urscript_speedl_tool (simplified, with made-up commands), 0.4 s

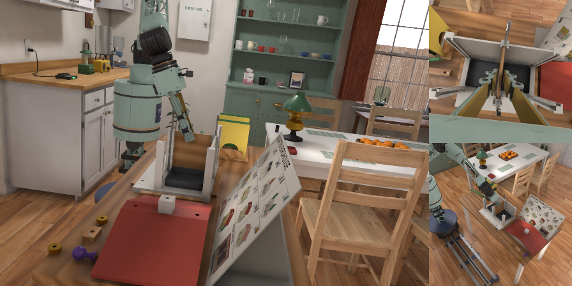R -56 326 1189, 42 91 -4, -9 0 -100, 20. Base. Camera 496, 3 28 96, 99 -11 0

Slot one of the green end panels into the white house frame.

speedl(in_tool([0.019, 0.000, -0.049, 0.00, 0.00, 0.00]), a=5)
rq_move(226)
set_base([0.000, 0.000, 0.000])
